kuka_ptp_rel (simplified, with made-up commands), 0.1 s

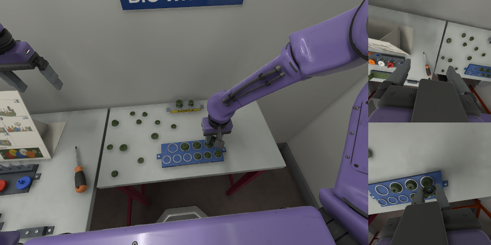R joints 142 5 20 122 -29 -33 55, 405 -148 68, 0 -1 -100, 1 -100 1, 31. L joints 151 -4 -27 87 40 -82 -5, 522 387 292, 0 0 -100, 0 -100 0, 94. Torso joints 733. Base. Head -6 57. Camera 120 -6 636, 55 -6 -84, -10 -99 0

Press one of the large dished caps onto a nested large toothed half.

R: PTP_REL {A1 -0.07, A2 -0.11, A3 0.07, A4 -0.09, A5 0.06, A6 -0.01, A7 0.05}
R: GRIP(0.1)
